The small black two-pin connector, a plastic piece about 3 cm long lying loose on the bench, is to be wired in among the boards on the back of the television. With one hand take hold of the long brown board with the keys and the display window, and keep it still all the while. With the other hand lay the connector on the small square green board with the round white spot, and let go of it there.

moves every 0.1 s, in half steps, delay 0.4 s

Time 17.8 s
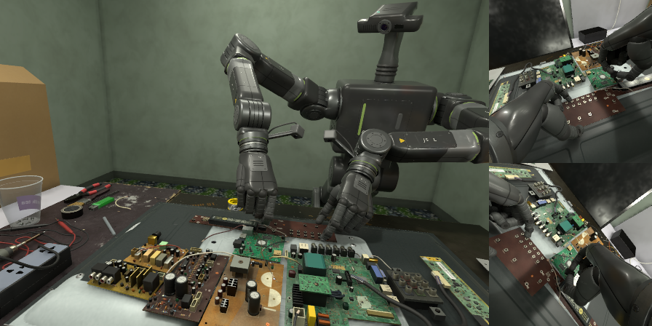C514 R515560372498600509516509402001t517534606i518557608m507545564r489542556l478541552e499469459 L547565378453588505517503598038t517491624i516419625m506456570r490459562l479461557e654517394

Lt498497500r500500501l501501501
Li500501500m500500502
Li500502500
Lt499496500
Li500503500
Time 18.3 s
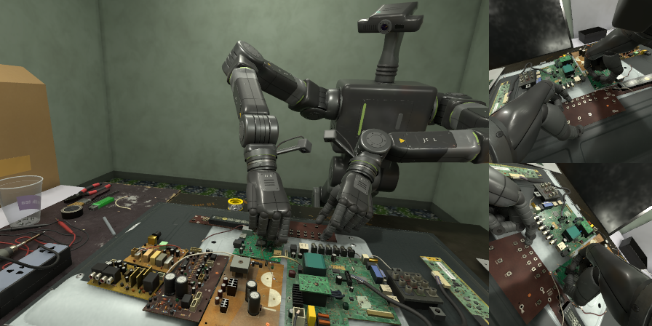C514 R519567366498600509522509403001t517534606i518557608m507545564r489542556l478541552e501476450 L547565378453588506517503598038t517491624i515419625m506456569r490459562l478460556e654517394

R504502505 Lm500500499
R507504508
R506504506 Li500502500
R504504502t500504499i501494498
R502506501
R502506501
R501496503
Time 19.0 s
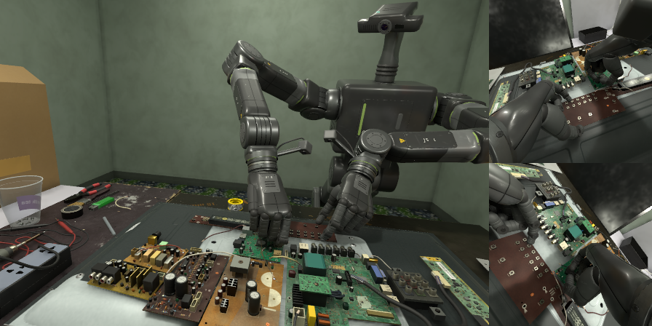C514 R519568366498600508522509403001t517534606i518557608m507545564r489542556l478541552e502475450 L547565378453588506517503598038t517491624i516419625m506456570r490459562l479461557e654517394

R501496503
hold
hold
hold
hold
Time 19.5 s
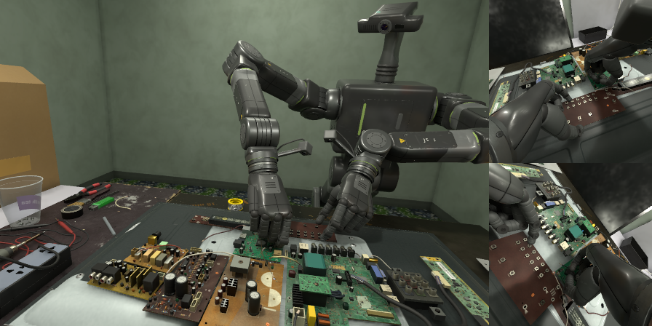C514 R519568366498600508522509403002t517534607i518556609m507545564r489542556l478541552e501476450 L547565378453588506517503599038t517491624i516419625m506456570r490459562l479461557e654517394

Rr500500501
Rt501502498i501499498m500499504r500500503l500500502
Rt501499500i500504499m500498507r500499504l500499503
R504498502t500497500i499506499m500499509r500498507l501498506
Ri499506500r500499504
Ri499505500m500501504l501499504
Rr500500502
hold
R502496501r500500502l500500501
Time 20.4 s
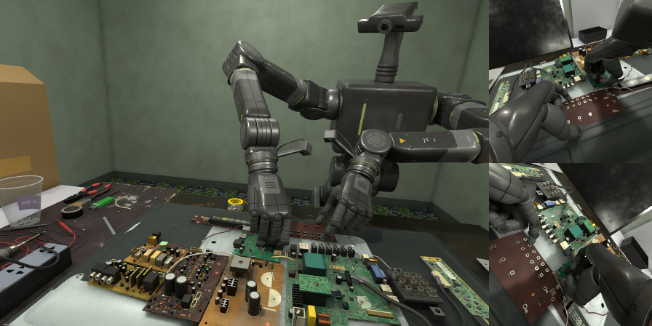C514 R520568366498600509522509403005t518532606i518561607m507543572r490540563l478539556e502476450 L547565378453588506517503599038t517491624i516419625m506456570r490459562l479461557e654517394

R502492501i500500501
R502486501i500499501
R499478502
R496470503i500499500
R493462501
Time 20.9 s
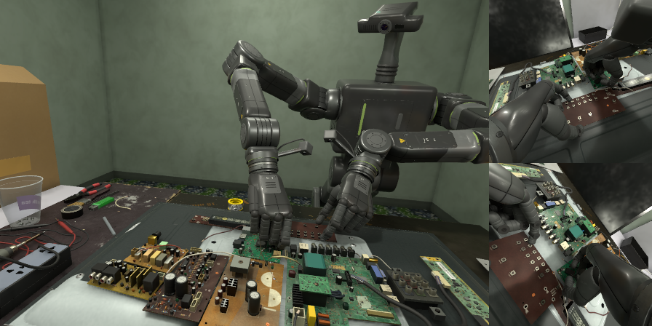C514 R520568366498600509522509403008t517531606i518565607m507544574r490541565l479539559e502475450 L547565378453588506517503599038t517491624i516419625m506456570r490459562l479461557e654517394

R491464500
R493478501
hold
hold
R500486504t500498500i500501500 L502502501
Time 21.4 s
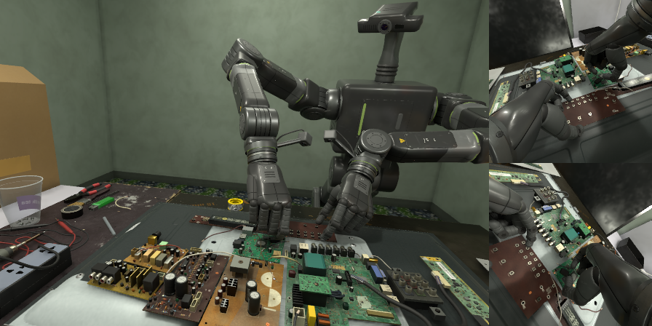C514 R518561366498600508522509403008t517531607i518564608m507544574r490541566l478539560e500473454 L547565378453588506517503599038t517491624i516419625m506456570r490459562l479461557e654517394

R493474508t499493500i499507499 L502498501t500499500i500501500e498514504
R482458520t499488500i499512499 L504490502t500501500i500499500e501516503
R473444538t499489502i499511500 L504478502e502508501
R463440555t499493500 L507458508t500502500i500499500
R456446565 L513442518t499506500i500492500m500500502r500500502l500500501
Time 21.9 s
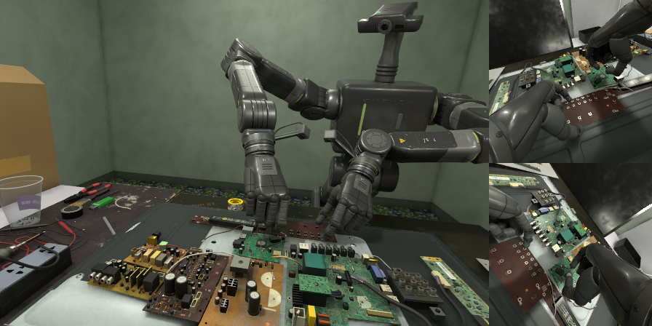C514 R517558367498600508522509403009t517530606i518564608m507544574r490541566l478539560e500473456 L547565378453588506517503599038t517491624i516419625m506456570r490459562l479461557e654518394

R455452567t500499499 L521432529t499511500i500487500m500500503l500500502
R458458561 L525432538t499510500i500487500m500500503r500500502
R471470546 L527444539t499506500i499493500m500500502r500500502l500500502e513468493
R483482527 L525458534
R493490512 L519474524m500500501
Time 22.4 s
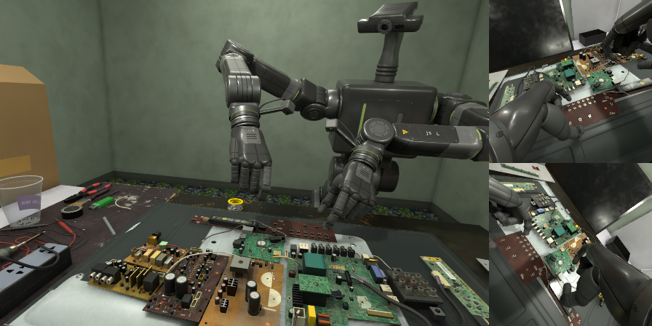C514 R507544379498600508521508403028t516517607i516577608m507544574r490541566l478539560e493472475 L549556380453588506517503599045t516495624i516413625m506456571r490459564l479461557e656515393

L512486516
L505492507
hold
hold
hold
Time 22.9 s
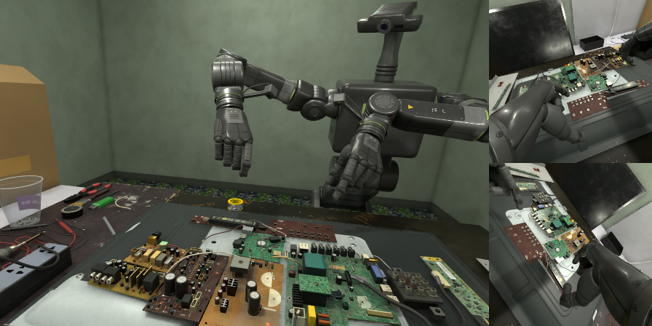C514 R501539387498600508522509403028t516517607i516577608m507544574r490541566l478539560e490475483 L555544389453588506517502599058t515503624i515403625m506456574r490459566l478461560e659509392

hold
hold
hold
hold
hold
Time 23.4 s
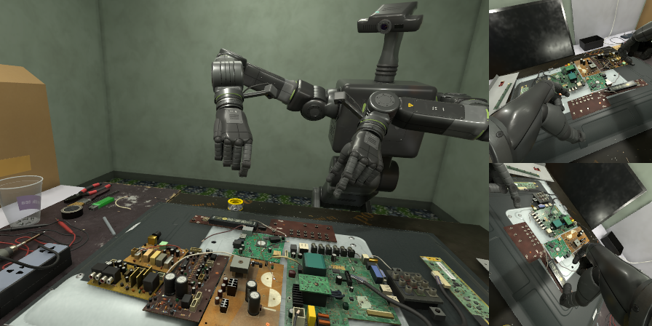C514 R501539387498600509522509403028t516517607i516577608m507544574r490541566l478539560e490475483 L555544389453588506517502599058t515503624i515403625m506456574r490459566l478461560e659509392

hold
hold
hold
hold
hold
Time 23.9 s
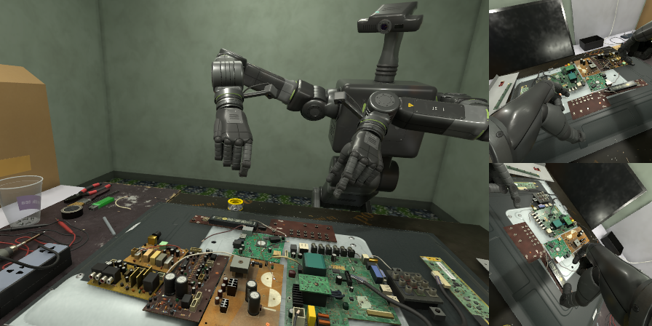C514 R501539387498600509522509403028t516517607i516577608m507544574r490541566l478539560e490475483 L555544389453588506517502599058t515503624i515403625m506456574r490459566l478461560e659509392

done
